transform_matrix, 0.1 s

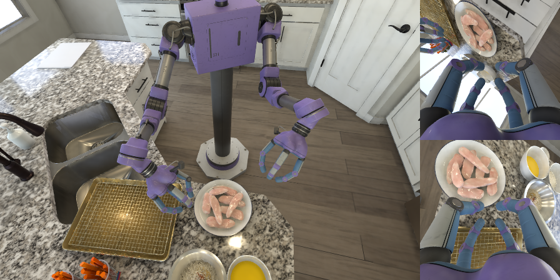R 773 -395 119, 44 45 -78, 60 -79 -12, 45, tips 0 -32 179, 32 0 179, 0 32 179, -32 0 179. L 784 -44 170, 36 -63 -69, -49 50 -71, 41, tips 0 30 179, 30 0 179, 0 -30 179, -30 0 179. Camera 1103 -338 892, -60 12 -79, 27 96 -6
right matrix: 0.672 0.599 0.436 0.773 0.413 -0.791 0.450 -0.395 0.615 -0.123 -0.779 0.119; gripper: 0.045; thumb: 0.000 -0.032 0.179; index: 0.032 0.000 0.179; middle: 0.000 0.032 0.179; ring: -0.032 0.000 0.179
left matrix: -0.792 -0.493 0.360 0.784 -0.596 0.499 -0.629 -0.044 0.130 -0.713 -0.689 0.170; gripper: 0.041; thumb: 0.000 0.030 0.179; index: 0.030 0.000 0.179; middle: 0.000 -0.030 0.179; ring: -0.030 0.000 0.179

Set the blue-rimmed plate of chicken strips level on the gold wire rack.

right matrix: 0.742 0.579 0.339 0.781 0.400 -0.788 0.469 -0.389 0.538 -0.212 -0.816 0.109; index: 0.033 0.000 0.178; middle: 0.000 0.033 0.178; ring: -0.033 0.000 0.178
left matrix: -0.742 -0.612 0.274 0.786 -0.621 0.471 -0.627 -0.080 0.255 -0.635 -0.729 0.144; gripper: 0.042; thumb: 0.000 0.031 0.179
